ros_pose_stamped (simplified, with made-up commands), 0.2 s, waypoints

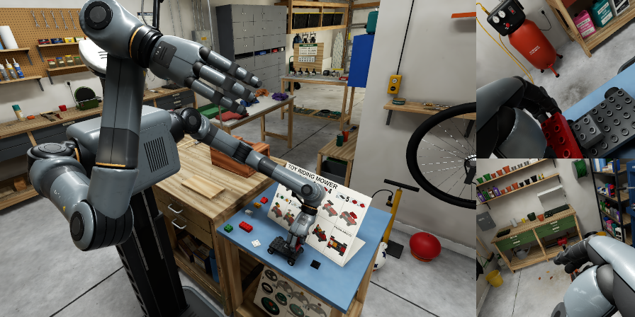R 536 13 1609, 33 75 -57, 91 -41 -1, 96, tips 17 -13 122, 29 106 123, 6 107 125, -18 107 121. L 487 370 907, -1 3 -100, -3 100 3, 58, tips 16 -10 124, 27 -84 124, 6 -85 125, -14 -42 56. Base. Camera 832 -306 1687, -61 65 -46, 75 66 -7
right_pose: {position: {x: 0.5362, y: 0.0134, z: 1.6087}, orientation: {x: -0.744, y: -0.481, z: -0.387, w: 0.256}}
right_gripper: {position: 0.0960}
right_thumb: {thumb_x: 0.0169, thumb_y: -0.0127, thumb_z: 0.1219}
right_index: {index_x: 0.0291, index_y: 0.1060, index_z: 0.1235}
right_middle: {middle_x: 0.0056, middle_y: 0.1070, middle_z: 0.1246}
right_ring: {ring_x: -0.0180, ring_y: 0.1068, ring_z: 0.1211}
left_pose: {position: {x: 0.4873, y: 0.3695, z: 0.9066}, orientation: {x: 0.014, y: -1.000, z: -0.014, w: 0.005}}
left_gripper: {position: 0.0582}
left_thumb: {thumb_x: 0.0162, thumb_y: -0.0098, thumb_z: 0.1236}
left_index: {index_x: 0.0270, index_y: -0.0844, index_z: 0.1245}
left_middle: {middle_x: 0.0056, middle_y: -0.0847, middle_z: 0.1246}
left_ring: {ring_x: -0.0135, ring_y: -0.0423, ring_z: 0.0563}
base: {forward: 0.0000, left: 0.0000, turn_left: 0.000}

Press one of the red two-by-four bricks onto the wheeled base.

right_pose: {position: {x: 0.5371, y: 0.0130, z: 1.6083}, orientation: {x: -0.744, y: -0.481, z: -0.387, w: 0.256}}
right_thumb: {thumb_x: 0.0168, thumb_y: -0.0127, thumb_z: 0.1219}
right_index: {index_x: 0.0291, index_y: 0.1059, index_z: 0.1235}
left_pose: {position: {x: 0.4886, y: 0.3676, z: 0.9046}, orientation: {x: 0.014, y: -1.000, z: -0.011, w: 0.003}}
left_gripper: {position: 0.0435}
left_thumb: {thumb_x: 0.0187, thumb_y: -0.0323, thumb_z: 0.1211}
left_index: {index_x: 0.0260, index_y: -0.0734, index_z: 0.1241}
left_middle: {middle_x: 0.0056, middle_y: -0.0738, middle_z: 0.1230}
left_ring: {ring_x: -0.0134, ring_y: -0.0423, ring_z: 0.0562}
